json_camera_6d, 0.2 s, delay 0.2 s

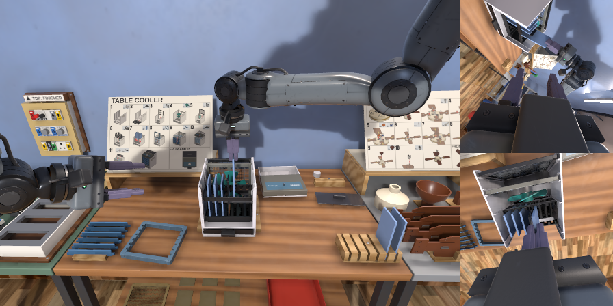R 11 6 773, 4 84 53, 100 -1 -4, 4. L -199 54 548, 70 2 71, 4 -100 -1, 44. Base. Camera 608, -3 -90 -44
{"right": {"position": [0.011, 0.006, 0.773], "rotation": [0.030, -0.535, 0.844, 0.999, -0.014, -0.044], "gripper": 0.004}, "left": {"position": [-0.199, 0.054, 0.548], "rotation": [-0.711, -0.035, 0.702, 0.038, -0.999, -0.011], "gripper": 0.044}, "base": [0.000, 0.000, 0.000]}

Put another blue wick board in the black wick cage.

{"right": {"position": [0.012, 0.057, 0.787], "rotation": [0.028, -0.588, 0.808, 0.999, -0.013, -0.044], "gripper": 0.000}, "left": {"position": [-0.199, 0.055, 0.548], "rotation": [-0.711, -0.034, 0.702, 0.038, -0.999, -0.011], "gripper": 0.044}, "base": [0.000, 0.000, 0.000]}
